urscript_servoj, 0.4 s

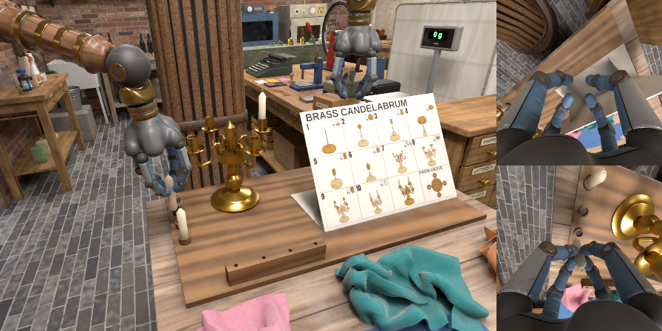R joints 55 78 -115 108 76 -66 -1, 587 -230 145, -4 13 -99, 54 84 9, 15, tips 0 -17 178, 17 0 178, 0 18 178, -18 0 178. L joints 69 101 -115 132 81 -64 -19, 485 335 285, 0 0 -100, -15 99 0, 40, tips 0 30 179, 30 0 179, 0 -30 179, -30 0 179. Torso joints 561. Base. Camera 1278 -249 515, -86 27 -44, 32 95 -4
servoj([0.9634, 1.3564, -2.0047, 1.8771, 1.3232, -1.1450, -0.0203]) # right
rq_move(236) # right
set_thumb([0.000, -0.017, 0.178]) # right
set_index([0.017, 0.000, 0.178]) # right
set_middle([0.000, 0.018, 0.178]) # right
set_ring([-0.018, 0.000, 0.178]) # right
servoj([1.2052, 1.7653, -2.0128, 2.3012, 1.4175, -1.1149, -0.3360]) # left
rq_move(203) # left
set_thumb([0.000, 0.030, 0.179]) # left
set_index([0.030, 0.000, 0.179]) # left
set_middle([0.000, -0.030, 0.179]) # left
set_ring([-0.030, 0.000, 0.179]) # left
set_torso([0.561])
set_base([0.000, 0.000, 0.0000])

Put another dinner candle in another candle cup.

servoj([0.9505, 1.4663, -1.8758, 1.9300, 1.4674, -1.2350, -0.0117]) # right
rq_move(255) # right
set_thumb([0.000, -0.008, 0.173]) # right
set_index([0.003, 0.000, 0.170]) # right
set_middle([0.000, 0.004, 0.171]) # right
set_ring([-0.004, 0.000, 0.171]) # right
servoj([1.2043, 1.7635, -2.0150, 2.2993, 1.4155, -1.1144, -0.3363]) # left
set_torso([0.562])
set_base([0.000, 0.000, -0.0001])
